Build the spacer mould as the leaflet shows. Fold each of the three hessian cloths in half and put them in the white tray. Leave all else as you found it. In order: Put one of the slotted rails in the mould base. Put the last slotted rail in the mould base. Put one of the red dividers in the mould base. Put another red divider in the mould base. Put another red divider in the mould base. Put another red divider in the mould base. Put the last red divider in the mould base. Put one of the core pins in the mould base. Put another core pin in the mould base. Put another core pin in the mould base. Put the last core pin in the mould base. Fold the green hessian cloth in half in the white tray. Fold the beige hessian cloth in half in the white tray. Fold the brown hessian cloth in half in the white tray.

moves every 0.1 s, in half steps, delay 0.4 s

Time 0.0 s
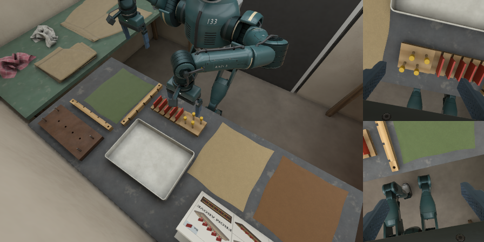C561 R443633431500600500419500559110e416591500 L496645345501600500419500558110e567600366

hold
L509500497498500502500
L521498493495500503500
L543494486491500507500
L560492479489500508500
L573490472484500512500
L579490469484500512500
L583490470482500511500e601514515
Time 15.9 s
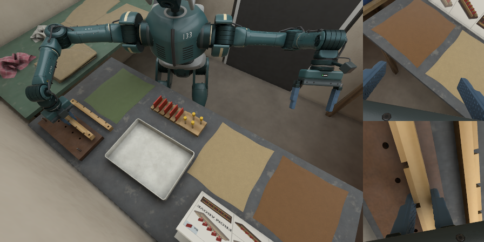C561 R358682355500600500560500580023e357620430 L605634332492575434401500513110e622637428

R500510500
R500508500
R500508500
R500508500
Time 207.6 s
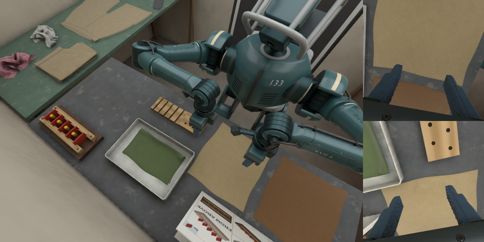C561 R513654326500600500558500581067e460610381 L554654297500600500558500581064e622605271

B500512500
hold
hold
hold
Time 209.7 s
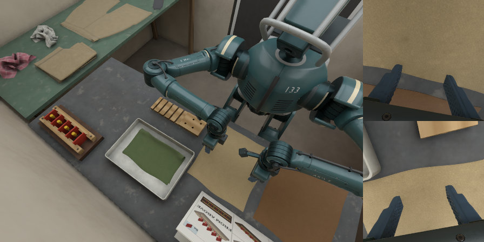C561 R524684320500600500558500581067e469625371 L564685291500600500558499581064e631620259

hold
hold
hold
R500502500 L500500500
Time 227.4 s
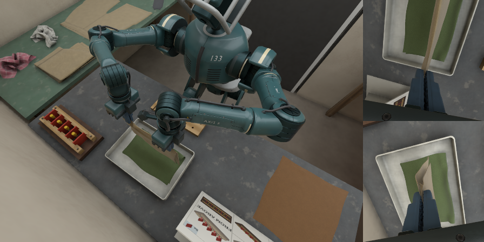C561 R440646331491599488558515580003e417610404 L481647302491599488558515580002e559606305

R472512457495500503500 L470512459495500503500
R470518459493500503500 L470518459495500503500
R471522461493500503500 L471522461495500503500
R473524462495500503500 L473524462495500503500
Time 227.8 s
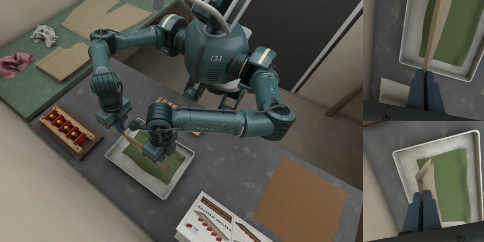C561 R434646323489598485557519580003e418611401 L475647294489598484557519580002e555606306

R477522464495500503500 L475522466495500503500
R478518470 L480518471
R483512479 L485512480498500502500
R490508486498500502500 L490508486
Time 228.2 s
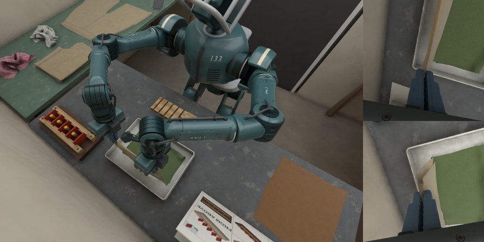C561 R428651313487597481557523579003e422614395 L468651284487597482557523579002e548610307

R497504493 L495504493498500502500
hold
hold
hold
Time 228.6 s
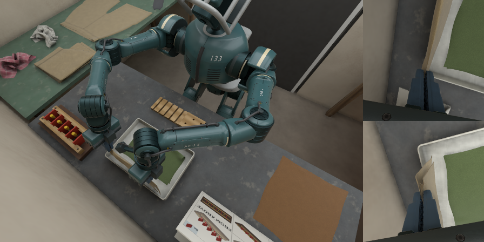C561 R423654308486597480556525579003e424615392 L464655279485597480557525579002e544612308

hold
hold
hold
hold
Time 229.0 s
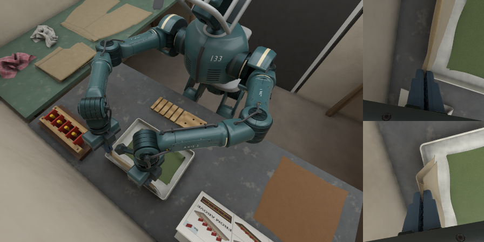C561 R423654307485597479556526579003e424616392 L464655278485597479556526578002e544612308

hold
hold
hold
hold
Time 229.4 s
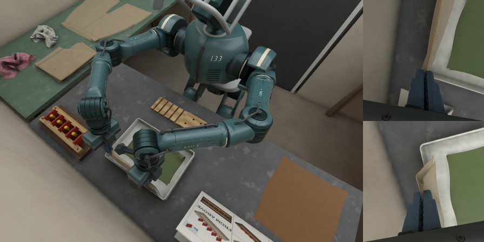C561 R423654307485597479556526579003e424616392 L464655278485597479556526578002e544612308

R500504500 L500504502
R502510500 L502510502e504496499
R502516502498500502500 L504516503
R503520505 L503518505498500502500
R507522509498500502500 L505522509
R510520512498500502500 L508522511498500502500
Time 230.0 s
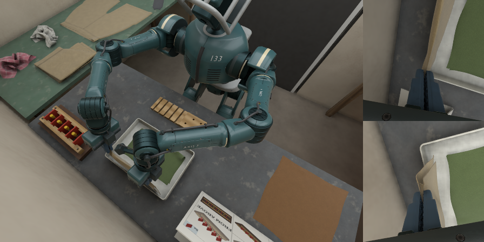C561 R423654307485597479556526579003e424616392 L464655278485597479556526578002e544612308

R510516516496500501500 L512518514496498501500
R511516518496500501500 L512514516495500503500
R511514518498502502500e487498518 L513512518
R515514518498500502500 L513514518498500502500
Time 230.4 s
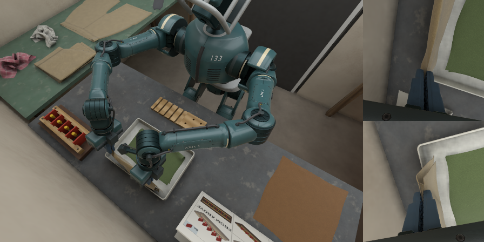C561 R424659309484596478556528578003e421618395 L465660280484596478556527578002e547613306

R515512518498500502500 L513514518498500502500
R513514520498500502500 L513514520498500502500
R513514518498500502500 L515514518498500502500
R513514518498500502500 L513514518498500502500
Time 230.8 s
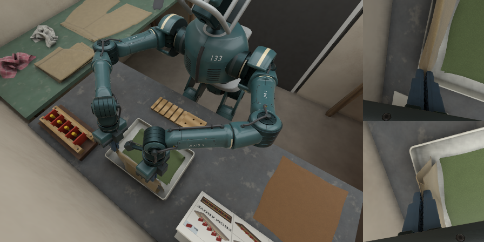C561 R426662312483595476556530577003e418618398 L467662283482595476556530577002e551614305

R513512520498500502500 L513514518
R513514520498500502500 L513514520498500502500
R513514518498500502500 L513514518e516496498
R513516518498500502500 L513516518498500502500
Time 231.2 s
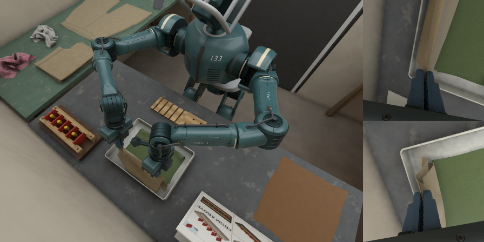C561 R429665316482595474555532577003e416619401 L470665287481595474555532577002e555614303

R513516518498500502500 L513516518
R513516518498500502500 L513516518498500502500
R511516518498500502500 L512516516
R513516518498500502500 L511516518498500502500
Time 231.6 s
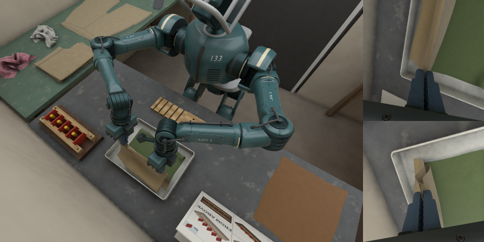C561 R432667320480594472555534576003e414620404 L472668291480594472555534576002e559615303

R514516516498500502500 L513516518
R514516516498500502500 L513518518498500502500
R511518518498500502500 L512518516498500502500
R511518518498500502500 L512518516498500502500
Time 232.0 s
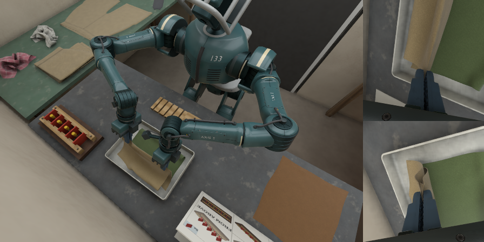C561 R435671323479593471555536576003e412621406 L475672294479593471554536576002e561615302

R512518516498500502500 L512518516
R512518516498500502500 L512518516498500502500
R512518516498500502500 L512518516
R511518518498500502500 L511518518498500502500
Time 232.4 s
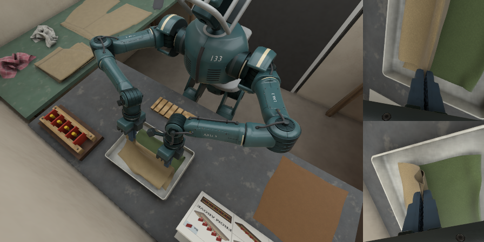C561 R438675327478592469554538575003e411623409 L478676298478592469554538575002e564617301

R512518516 L511518518
R512516516498500502500e497500506 L512518516
R512516516e500498502 L512518514498500500500
R512518516 L512518516498500502500
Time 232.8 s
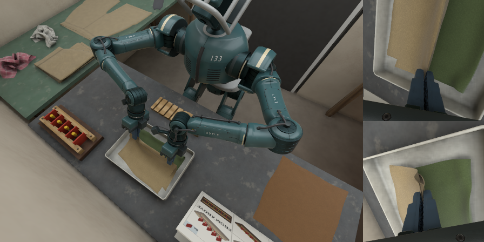C561 R440679331477592467554540574003e410624410 L481679302477592468553540575002e565618301

R510518516 L510516514
R508514513 L510514512
R507510509500500502500 L507510509
R503506505 L505508507
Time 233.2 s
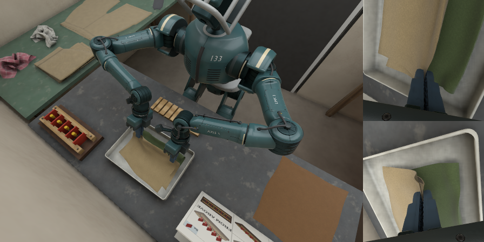C561 R442682334476591466553542574003e409624411 L483683305476591467553541574002e566619301

R502504502
hold
hold
R500500500498500500500
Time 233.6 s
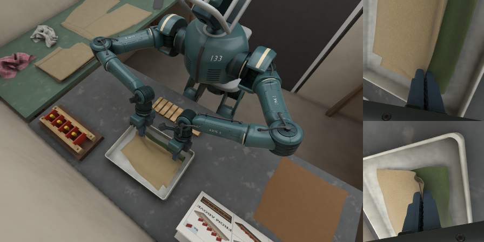C561 R444685336475591466553542574003e409626411 L485686308475591466553542574002e567621300

hold
hold
hold
R500498500500500500521 L500500500498500500522
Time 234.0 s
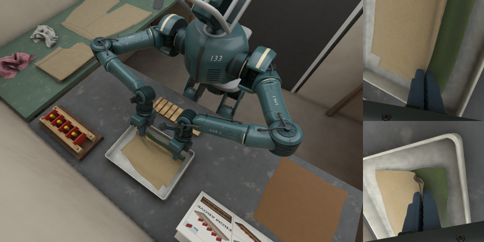C561 R444685337475591466553542574003e409626411 L485686308475591466553542574002e567621300

hold
hold
hold
hold
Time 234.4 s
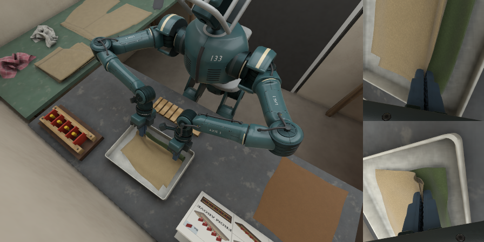C561 R445685337475591465553542573005e409626412 L485686308476591466553542574009e567621300

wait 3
R503496505 L503494505
R507488509 L507488509
R510478514 L510478514e506484503
R512474516502500500500 L512472516502500500500e510478503
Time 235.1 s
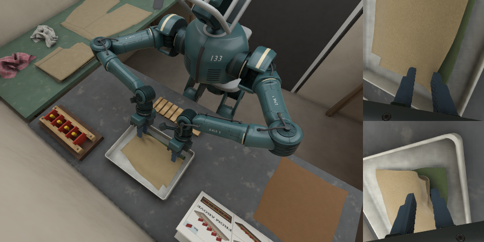C561 R444685337475591465553542573024e409626412 L485686308476591465553542574024e567621300

R508468511505500497500 L510468512507500497500
R504464503509500493500 L506464501509500495500
R495464491513500492500 L500464488511500492500
R492462483516498490500 L495462481516500490500
